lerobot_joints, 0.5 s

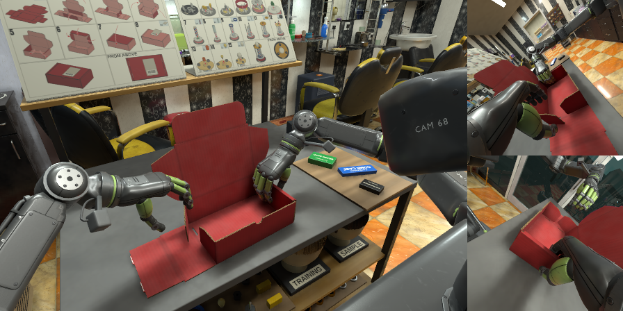R joints 83 42 -74 84 119 -77 -57, 490 -127 890, -2 9 -100, -12 99 10, 5, tips 15 41 123, 18 60 124, 4 62 126, -12 61 121, -27 64 109. L joints 83 58 -66 96 130 -66 -48, 467 158 975, 5 -36 -93, -13 92 -37, 58, tips 15 -10 125, 21 -83 125, 4 -84 126, -13 -84 122, -28 -86 110. Torso joints 285. Base. Camera 11 252 1366, 77 -41 -49, -49 -87 -3
{"right_j1.pos": 83.4, "right_j2.pos": 42.2, "right_j3.pos": -73.7, "right_j4.pos": 83.7, "right_j5.pos": 119.2, "right_j6.pos": -77.4, "right_j7.pos": -57.1, "right_grip.pos": 5, "right_thumb_x.pos": 14.6, "right_thumb_y.pos": 41.0, "right_thumb_z.pos": 122.5, "right_index_x.pos": 17.9, "right_index_y.pos": 59.7, "right_index_z.pos": 124.1, "right_middle_x.pos": 3.9, "right_middle_y.pos": 62.3, "right_middle_z.pos": 125.7, "right_ring_x.pos": -11.9, "right_ring_y.pos": 60.8, "right_ring_z.pos": 121.2, "right_little_x.pos": -27.2, "right_little_y.pos": 63.6, "right_little_z.pos": 108.8, "left_j1.pos": 83.1, "left_j2.pos": 58.0, "left_j3.pos": -66.4, "left_j4.pos": 96.0, "left_j5.pos": 129.7, "left_j6.pos": -65.9, "left_j7.pos": -47.5, "left_grip.pos": 60, "left_thumb_x.pos": 15.1, "left_thumb_y.pos": -10.5, "left_thumb_z.pos": 124.6, "left_index_x.pos": 20.8, "left_index_y.pos": -83.2, "left_index_z.pos": 125.4, "left_middle_x.pos": 3.5, "left_middle_y.pos": -83.5, "left_middle_z.pos": 125.7, "left_ring_x.pos": -12.8, "left_ring_y.pos": -83.6, "left_ring_z.pos": 121.7, "left_little_x.pos": -27.9, "left_little_y.pos": -86.0, "left_little_z.pos": 109.7, "t1.pos": 285.4, "forward.pos": 0.0, "left.pos": 0.0, "turn_left.pos": 0.0}

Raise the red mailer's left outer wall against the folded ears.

{"right_j1.pos": 83.4, "right_j2.pos": 42.1, "right_j3.pos": -73.7, "right_j4.pos": 83.7, "right_j5.pos": 119.2, "right_j6.pos": -77.4, "right_j7.pos": -57.2, "right_grip.pos": 0, "right_thumb_x.pos": 19.7, "right_thumb_y.pos": 60.7, "right_thumb_z.pos": 113.7, "right_index_x.pos": 20.3, "right_index_y.pos": 37.4, "right_index_z.pos": 114.1, "right_middle_x.pos": 3.9, "right_middle_y.pos": 62.4, "right_middle_z.pos": 125.7, "right_ring_x.pos": -11.9, "right_ring_y.pos": 60.6, "right_ring_z.pos": 121.2, "right_little_x.pos": -27.3, "right_little_y.pos": 64.0, "right_little_z.pos": 108.8, "left_j1.pos": 80.5, "left_j2.pos": 57.7, "left_j3.pos": -64.3, "left_j4.pos": 89.2, "left_j5.pos": 134.3, "left_j6.pos": -73.2, "left_j7.pos": -57.6, "left_grip.pos": 61, "left_thumb_x.pos": 15.3, "left_thumb_y.pos": -10.5, "left_thumb_z.pos": 124.6, "left_index_x.pos": 21.5, "left_index_y.pos": -83.4, "left_index_z.pos": 125.2, "left_middle_x.pos": 3.5, "left_middle_y.pos": -83.6, "left_middle_z.pos": 124.9, "left_ring_x.pos": -12.0, "left_ring_y.pos": -83.6, "left_ring_z.pos": 121.5, "left_little_x.pos": -27.8, "left_little_y.pos": -86.0, "left_little_z.pos": 109.7, "t1.pos": 285.5, "forward.pos": 0.0, "left.pos": -0.1, "turn_left.pos": 0.0}
